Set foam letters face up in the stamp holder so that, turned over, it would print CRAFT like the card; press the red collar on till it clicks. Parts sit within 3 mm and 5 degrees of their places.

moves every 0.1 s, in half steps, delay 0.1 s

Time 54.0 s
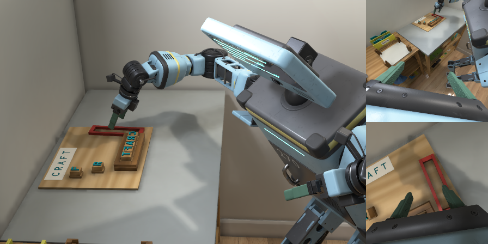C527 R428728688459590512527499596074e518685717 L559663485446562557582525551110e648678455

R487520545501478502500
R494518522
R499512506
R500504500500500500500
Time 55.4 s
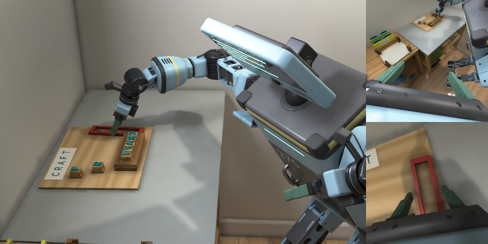C527 R426741695458590507514499599074e522687718 L559663485446562557582525551110e648678455

hold
hold
R502500499500500500466
hold
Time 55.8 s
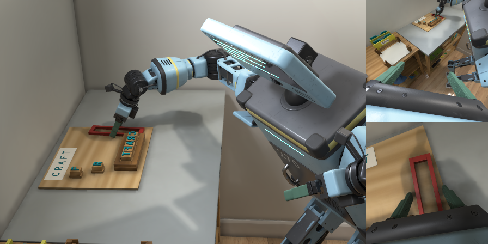C527 R425742695458590506514499599074e522687718 L559663485446562557582525551110e648678455

R500500500
hold
hold
hold
R500474500
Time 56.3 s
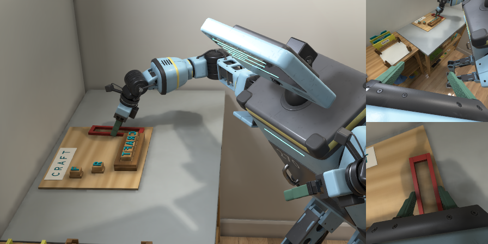C527 R426742695458590507514499599055e522687718 L559663485446562557582525551110e648678455

R502446499500498500500e503504500
R504428492502490499500e500504500
R506426482502478499500e500502500
R512450470503464500500e507502502
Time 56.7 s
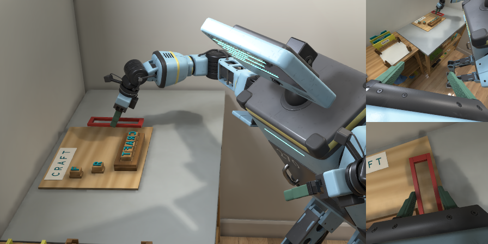C527 R426730694458591505508499600055e522687718 L559664485446562557582525551110e648678455

R516476462504452502500e510504503
R517492456506448501500e510506503
R518498455506446501500
R520500457504446502500
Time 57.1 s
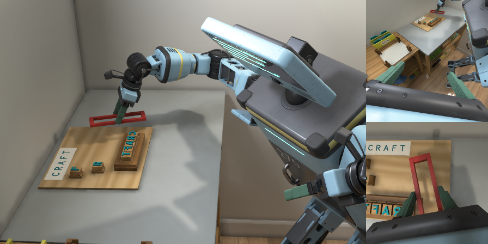C527 R430725685458590491468495595055e524688719 L559663485446562557582525551110e648678455

R520500457504446502500
R520500457504446502500
R518500455504446502500
R520498457502446503500e496506498
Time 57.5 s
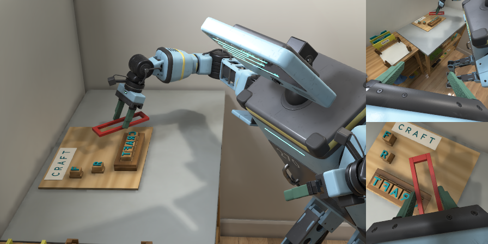C527 R435725675464590477433491574055e524688719 L559663485446562557582525551110e648678455

R520498457502446503500e492510496
R521500458502446503500e493504498
R521500458502446506500
R521502458502446506500
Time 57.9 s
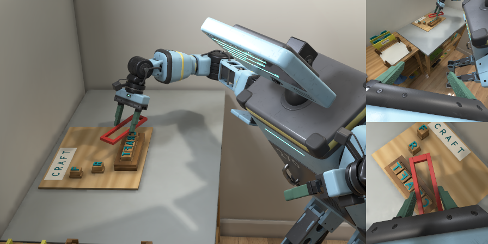C527 R439725666473590466409488541055e523688719 L559664485446562557582525551110e648678455

R520500457501448504500
R521506456501454502500
R520514457501462502500
R514516469500478503500
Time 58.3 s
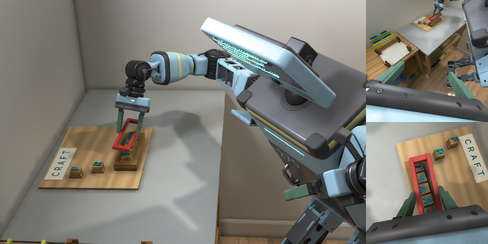C527 R443726658483590459401486510055e520687718 L559663485446562557582525551110e648678455

R507514487
hold
R500502500
hold
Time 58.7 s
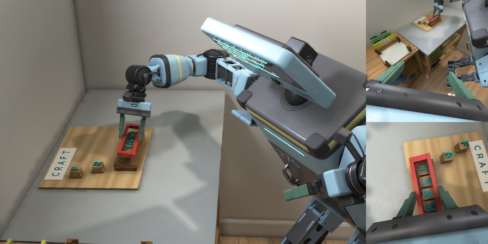C527 R445728655485589458401485504055e520687717 L559663485446562557582525551110e648678455

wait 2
R500506500
R500514500
R500516500
R500512500
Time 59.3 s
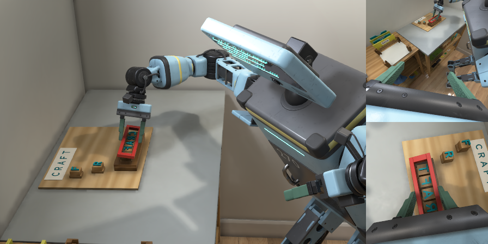C527 R445730655485590458401485504055e520687717 L559663485446562557582525551110e648678455

R497508500
R493504501500500497500
R493502501501500489500
R497506500500500480500
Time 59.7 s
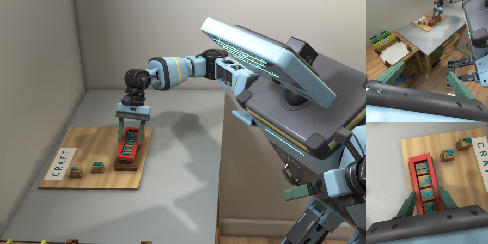C527 R444732655486590458401487504055e519686717 L559663485446562557582525551110e648678455

R500512500498500478500
R500516500498500484500
R500514500499502493500
R502510499
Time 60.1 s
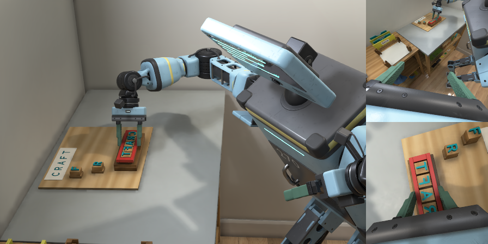C527 R444735655498591458400500504055e513684715 L559663485446562557582525551110e648678455

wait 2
R501508502
R501512502
R501518502
R501522502
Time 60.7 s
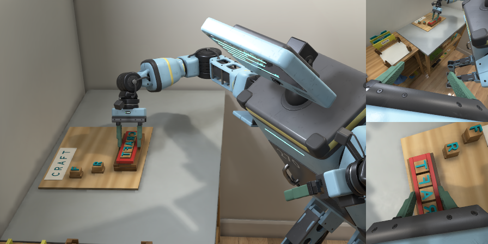C527 R444735654498591458400501505055e513684715 L559663485446562557582525551110e648678455

R501526502
R501528502
hold
hold
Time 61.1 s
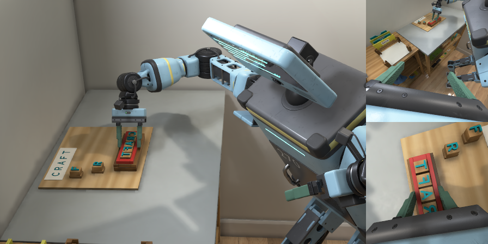C527 R444735654498590457400500505055e513684715 L559663485446562557582525551110e648678455

hold
R501520502
R501512502
R501506502
R501500502
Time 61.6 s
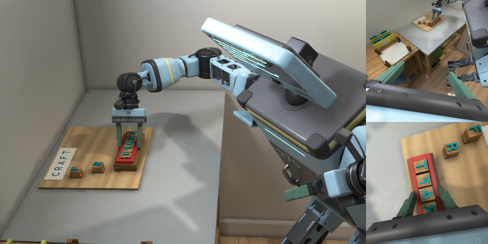C527 R444735654498590457400500505055e513684715 L559664485446562557582525551110e648678455

R501496502
R501494502
hold
hold
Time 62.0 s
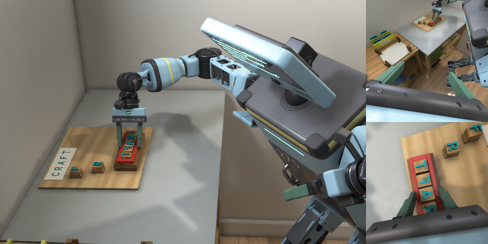C527 R444735655498591458400501505055e513684715 L559663485446562557582525551110e648678455

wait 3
R500500500
R500502500
hold
R500502500502500499519
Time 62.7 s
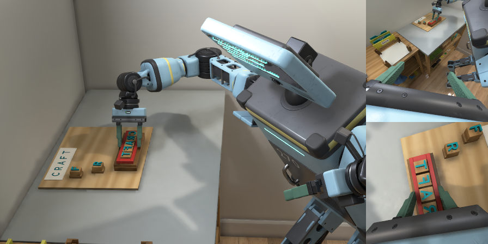C527 R444735655498590457400500505055e513684715 L559663485446562557582525551110e648678455

hold
hold
hold
R500496500
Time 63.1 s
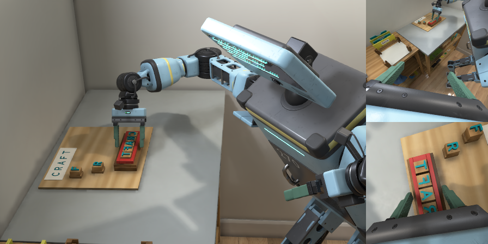C527 R444735655499591458400501505074e513684715 L559663485446562557582525551110e648678455

R500476500e502504499
R501452502e500506500
R505428506
R507412512
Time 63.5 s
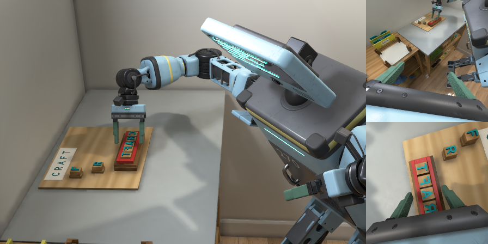C527 R444730655498591458400501505074e513684715 L559663485446562557582525551110e648678455

R510406523500498500500
R512408531
R513418533
R511430527
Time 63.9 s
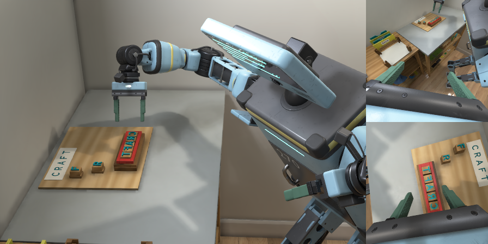C527 R446710660498591458400500505074e513683715 L559663485446562557582525551110e648678455

R506454518
R502476509
R502492503
hold
